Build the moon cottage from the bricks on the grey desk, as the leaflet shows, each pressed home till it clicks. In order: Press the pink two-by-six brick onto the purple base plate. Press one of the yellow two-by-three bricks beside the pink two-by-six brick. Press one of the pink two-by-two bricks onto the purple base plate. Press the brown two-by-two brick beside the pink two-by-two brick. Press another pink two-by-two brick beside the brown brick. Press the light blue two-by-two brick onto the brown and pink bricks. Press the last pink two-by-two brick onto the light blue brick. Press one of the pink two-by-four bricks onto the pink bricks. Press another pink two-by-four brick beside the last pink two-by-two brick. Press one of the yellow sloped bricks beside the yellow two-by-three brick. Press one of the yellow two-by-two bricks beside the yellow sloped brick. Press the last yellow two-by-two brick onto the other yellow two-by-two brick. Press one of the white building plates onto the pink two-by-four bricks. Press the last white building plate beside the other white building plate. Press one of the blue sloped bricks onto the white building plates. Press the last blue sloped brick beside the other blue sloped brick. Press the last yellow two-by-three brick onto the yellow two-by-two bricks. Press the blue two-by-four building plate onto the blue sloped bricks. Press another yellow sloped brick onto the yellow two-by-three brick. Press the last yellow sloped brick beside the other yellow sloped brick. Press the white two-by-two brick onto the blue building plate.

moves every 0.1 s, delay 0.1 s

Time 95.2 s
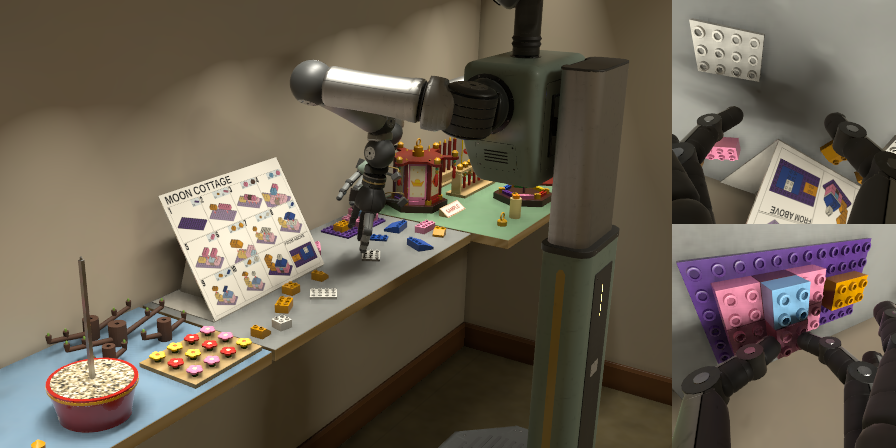C518 R517689867462587467453452426013t500488641i523578645m500519647r477577645e614598888 L517683781482598499507501400069t500544645i523398629m500458647r477404635e488576735

hold
R501501498501500499500
hold
Rt500524487m500453467
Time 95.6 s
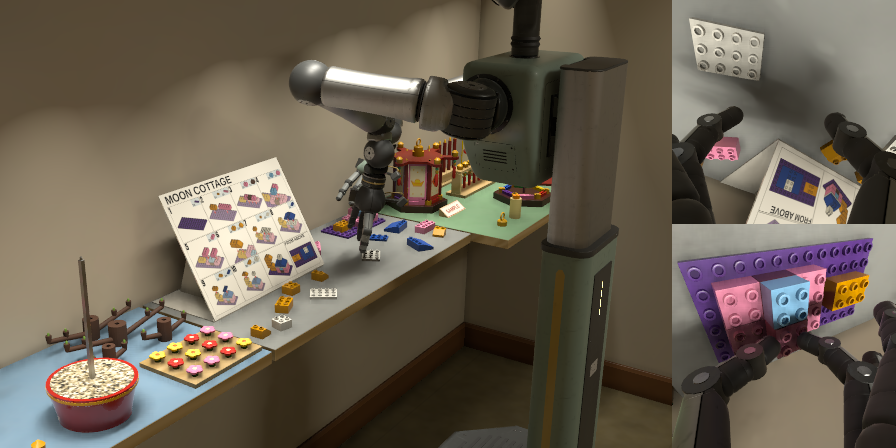C518 R517689867463587468452453426013t500488641i523578645m500519647r477577645e614597888 L516683781482598499507501400069t500544645i523398629m500458647r477404635e488576735

R500500498t500516493i500506497m500462478r500507497
R500499498t500499500i500515491m500485493r500517491
R500497498t500488503i500519489m500504499
R501494498t500486503i500517489m500506499r500513491
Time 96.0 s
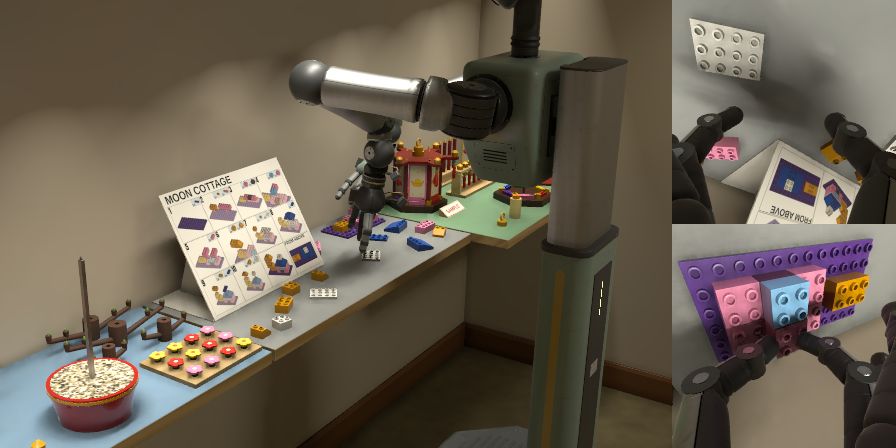C518 R517688867464588469452453426015t500486642i523586641m500518647r477588640e614597888 L516683781482598499507501400069t500544645i523398629m500458647r477404635e488576735

R501490499t500486503i500512491m500508500r500508493
R501487499t500492502i500507494r500507494
R500487498t500497500i500504496m500502500r500508494
R500489499501500499500
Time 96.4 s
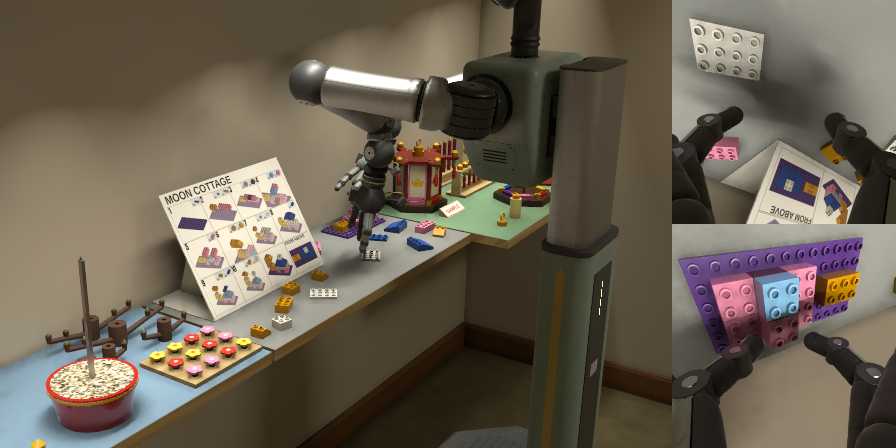C518 R517684867464588469452454426035t500473645i523600632m500525647r477598632e614596889 L516683781482598500507501400069t500544645i523398629m500458647r477404635e488576735

R501493500503500496500t500501500i500503497
R501497500505500493500i500502498
R502501502507501490500e475488493
R503503504509501487500
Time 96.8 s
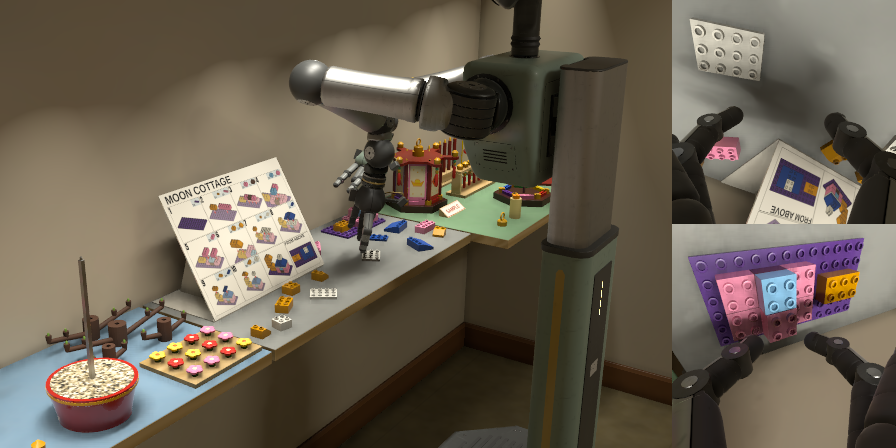C518 R517682867470592474449461423034t500474645i523599632m500525646r477603629e611593888 L516683781482598499507501400069t500544645i523398629m500458647r477404635e488576735

R502503504511501486500
R502503502511500486500
R501502501509500488500i500503498
R500502500507500491500
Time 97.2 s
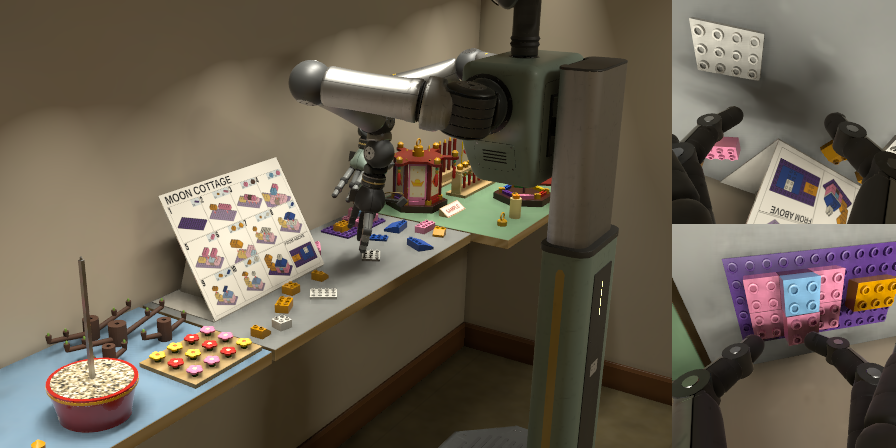C518 R518684869489599488443484420034t500474645i523599633m500525646r477603629e598588883 L516683781482598499507501400069t500544645i523398629m500458647r477404635e488576735

R501504499504500495500i500504496
R501507499
R501508499i500502498
R501508499
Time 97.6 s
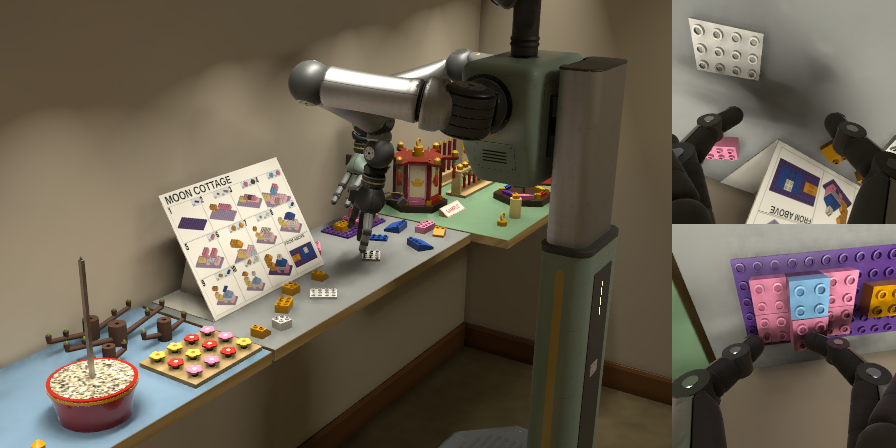C518 R518687869495600493442492419033t500474645i523602630m500524646r477603629e591588879 L516683781482598500507501400069t500544645i523398629m500458647r477404635e488576735

R502509500
R502511500m500501502
R502511500500500499500m500502503
R502510501m500503504
